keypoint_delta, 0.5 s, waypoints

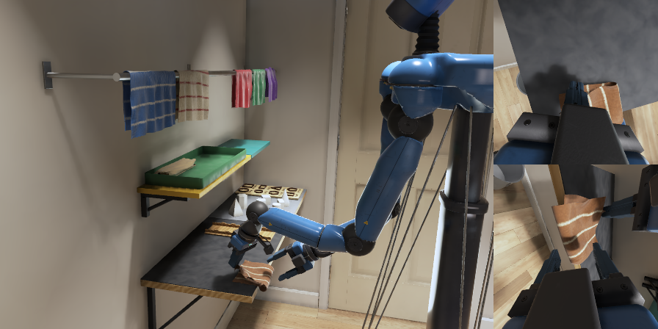R 114 677 1397, -80 56 22, -54 -83 15, 65. L -33 656 1393, -34 90 28, 64 0 77, 2. Base. Camera 1468, 0 22 98, 100 -2 0

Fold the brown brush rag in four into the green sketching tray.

R511520500487490502496484499 L525494490489500489497500493
